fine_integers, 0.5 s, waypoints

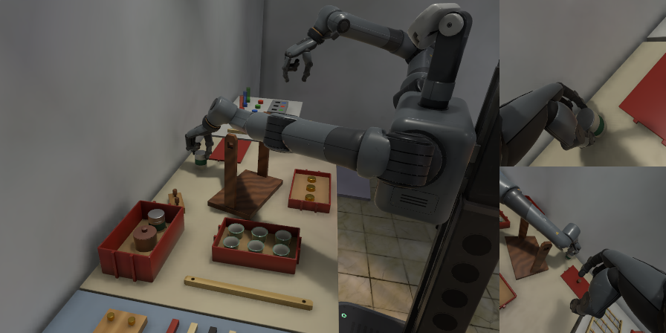R 481 -280 336, 0 0 -100, 88 48 -1, 28, tips 17 16 123, 26 77 125, 6 44 75, -13 41 67. L 757 -84 58, 0 -1 -100, -100 2 0, 26, tips 16 -17 124, 26 -76 125, 6 -44 75, -13 -40 67. Base. Camera 112 943 636, 35 -82 -46, -91 -41 4
48127,-28024,33555,-16044,-27008,91,2809,1653,1592,12335,2630,7729,12485,560,4374,7478,-1313,4056,6660,75679,-8410,5850,21975,-22409,66,2644,1639,-1730,12385,2620,-7637,12542,560,-4411,7493,-1309,-4006,6669,0,0,0

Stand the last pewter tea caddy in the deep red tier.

48121,-28014,33555,-16043,-27009,92,2850,1660,1571,12336,2606,7770,12486,560,4374,7488,-1335,4067,6608,75672,-8439,5847,21978,-22413,70,792,1750,-3221,12142,2520,-6130,12221,560,-4418,6921,-1315,-4011,6098,-4,0,2
